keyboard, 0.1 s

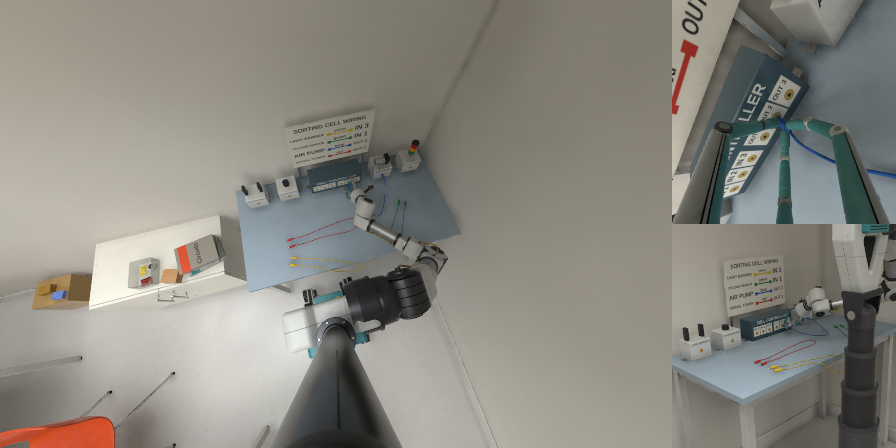R 80 1131 670, -19 63 76, 16 78 -61, 9, tips 0 -14 200, 8 6 198, -7 6 198. Base. Camera 1179, 0 93 36, 100 0 0

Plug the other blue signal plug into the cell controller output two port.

> w1 x9
